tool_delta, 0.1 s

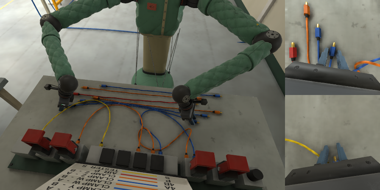R -458 746 462, -49 86 -9, -18 0 98, 27. L 283 748 381, 46 87 -19, -38 0 -92, 28. Base. Camera 764, 1 81 59, 100 -1 0

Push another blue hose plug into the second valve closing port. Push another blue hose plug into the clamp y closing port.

R490500495500500500500 L500500500 B500500500
